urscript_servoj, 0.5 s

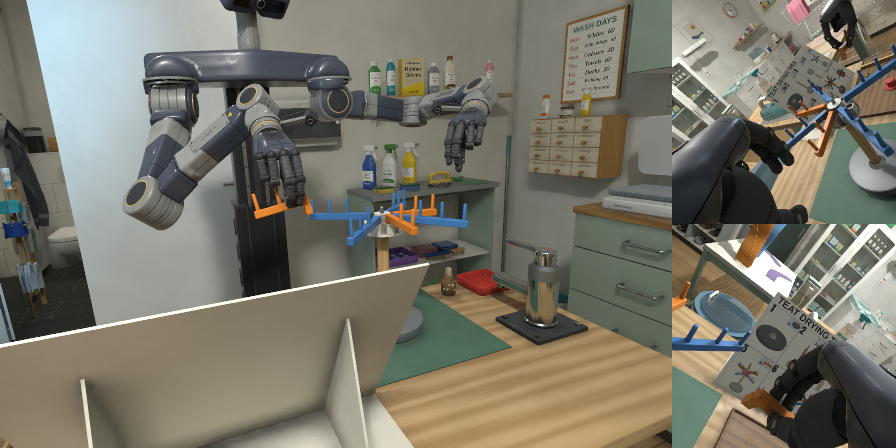R joints 12 47 -59 110 3 -100 53, 505 -22 289, 23 3 -97, 97 -1 23, 7, tips 15 35 124, 24 57 125, 6 57 125, -10 42 56, -22 41 51. L joints 94 84 -86 88 135 -65 -67, 444 376 322, 22 -27 -94, -60 72 -35, 40, tips 15 -19 125, 24 -74 125, 6 -74 125, -10 -40 66, -21 -39 59. Torso joints 711. Base. Camera 1178 -178 402, -92 32 -23, 34 94 -5
servoj([0.2104, 0.8287, -1.0242, 1.9136, 0.0578, -1.7372, 0.9217]) # right
rq_move(237) # right
set_thumb([0.015, 0.035, 0.124]) # right
set_index([0.024, 0.057, 0.125]) # right
set_middle([0.006, 0.057, 0.125]) # right
set_ring([-0.010, 0.042, 0.056]) # right
set_little([-0.022, 0.041, 0.051]) # right
servoj([1.6386, 1.4629, -1.4937, 1.5291, 2.3499, -1.1396, -1.1686]) # left
rq_move(150) # left
set_thumb([0.015, -0.019, 0.125]) # left
set_index([0.024, -0.074, 0.125]) # left
set_middle([0.006, -0.074, 0.125]) # left
set_ring([-0.010, -0.040, 0.066]) # left
set_little([-0.021, -0.039, 0.059]) # left
set_torso([0.711])
set_base([0.000, 0.000, 0.0000])

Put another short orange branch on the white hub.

servoj([-0.2445, 1.0844, -0.9431, 1.4416, 0.1630, -1.8676, 1.0374]) # right
rq_move(255) # right
set_thumb([0.017, 0.055, 0.116]) # right
set_index([0.022, 0.049, 0.121]) # right
set_middle([0.005, 0.046, 0.120]) # right
set_ring([-0.010, 0.042, 0.057]) # right
set_little([-0.021, 0.041, 0.051]) # right
servoj([1.6404, 1.4639, -1.4932, 1.5338, 2.3500, -1.1378, -1.1660]) # left
set_middle([0.006, -0.074, 0.126]) # left
set_base([0.000, 0.000, 0.0003])
